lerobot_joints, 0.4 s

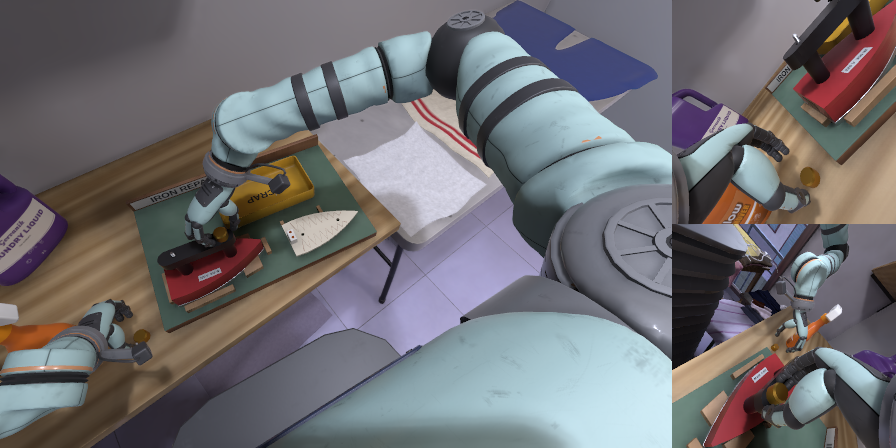R joints 78 43 -85 99 117 -50 -26, 409 -7 137, 0 -1 -100, -16 99 -1, 31, tips 13 17 105, 18 61 106, 3 60 105. L joints 44 64 -81 130 35 -84 117, 359 198 47, -1 0 -100, -100 2 1, 48, tips 12 -9 104, 18 -69 105, 3 -70 105. Torso joints 307. Base. Camera 87 -35 620, 43 -27 -86, -49 -87 3
{"right_j1.pos": 78.3, "right_j2.pos": 42.9, "right_j3.pos": -85.1, "right_j4.pos": 98.7, "right_j5.pos": 117.2, "right_j6.pos": -49.7, "right_j7.pos": -25.8, "right_grip.pos": 38, "right_thumb_x.pos": 12.7, "right_thumb_y.pos": 17.3, "right_thumb_z.pos": 104.7, "right_index_x.pos": 17.5, "right_index_y.pos": 61.0, "right_index_z.pos": 105.6, "right_middle_x.pos": 2.9, "right_middle_y.pos": 60.1, "right_middle_z.pos": 105.5, "left_j1.pos": 44.4, "left_j2.pos": 63.6, "left_j3.pos": -80.8, "left_j4.pos": 130.2, "left_j5.pos": 35.4, "left_j6.pos": -84.3, "left_j7.pos": 117.3, "left_grip.pos": 60, "left_thumb_x.pos": 12.2, "left_thumb_y.pos": -8.7, "left_thumb_z.pos": 104.4, "left_index_x.pos": 17.6, "left_index_y.pos": -69.4, "left_index_z.pos": 105.5, "left_middle_x.pos": 2.9, "left_middle_y.pos": -69.8, "left_middle_z.pos": 105.2, "t1.pos": 306.5, "forward.pos": 0.0, "left.pos": 0.0, "turn_left.pos": 0.0}

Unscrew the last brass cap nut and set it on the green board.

{"right_j1.pos": 80.9, "right_j2.pos": 45.5, "right_j3.pos": -89.8, "right_j4.pos": 104.7, "right_j5.pos": 101.6, "right_j6.pos": -39.6, "right_j7.pos": -5.5, "right_grip.pos": 38, "right_thumb_x.pos": 13.3, "right_thumb_y.pos": 16.8, "right_thumb_z.pos": 104.7, "right_index_x.pos": 17.4, "right_index_y.pos": 61.7, "right_index_z.pos": 105.6, "right_middle_x.pos": 2.9, "right_middle_y.pos": 59.8, "right_middle_z.pos": 105.1, "left_j1.pos": 44.4, "left_j2.pos": 63.5, "left_j3.pos": -80.8, "left_j4.pos": 130.2, "left_j5.pos": 35.4, "left_j6.pos": -84.3, "left_j7.pos": 117.3, "left_grip.pos": 60, "left_thumb_x.pos": 12.3, "left_thumb_y.pos": -8.4, "left_thumb_z.pos": 104.4, "left_index_x.pos": 17.6, "left_index_y.pos": -69.5, "left_index_z.pos": 105.5, "left_middle_x.pos": 2.9, "left_middle_y.pos": -69.8, "left_middle_z.pos": 105.1, "t1.pos": 306.5, "forward.pos": 0.0, "left.pos": 0.0, "turn_left.pos": 0.0}
